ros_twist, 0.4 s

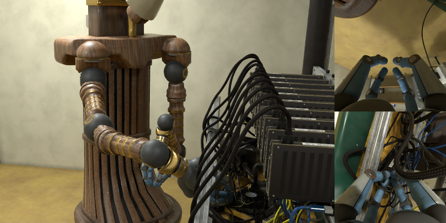R 969 -240 825, 27 80 -54, 78 15 61, 9, tips 0 -14 178, 13 0 179, 0 14 180, -16 2 179. L 385 -107 607, 27 -42 -87, 28 89 -35, 28, tips 0 24 179, 24 0 179, 0 -24 179, -24 0 179. Camera 1798 -1111 1392, -77 58 -25, 60 80 2

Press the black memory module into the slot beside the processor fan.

right_twist: {linear: {x: 0.001, y: 0.009, z: 0.022}, angular: {x: 0.05, y: 0.04, z: -0.02}}
right_gripper: {position: 0.015}
right_thumb: {thumb_x: 0.000, thumb_y: -0.005, thumb_z: 0.002}
right_index: {index_x: 0.000, index_y: 0.000, index_z: 0.000}
right_middle: {middle_x: 0.001, middle_y: 0.003, middle_z: -0.002}
right_ring: {ring_x: -0.002, ring_y: -0.001, ring_z: -0.002}
left_twist: {linear: {x: 0.000, y: 0.000, z: 0.000}, angular: {x: 0.00, y: 0.00, z: 0.00}}
left_gripper: {position: 0.028}
left_thumb: {thumb_x: 0.000, thumb_y: 0.000, thumb_z: 0.000}
left_index: {index_x: 0.000, index_y: 0.000, index_z: 0.000}
left_middle: {middle_x: 0.000, middle_y: 0.000, middle_z: 0.000}
left_ring: {ring_x: 0.000, ring_y: 0.000, ring_z: 0.000}
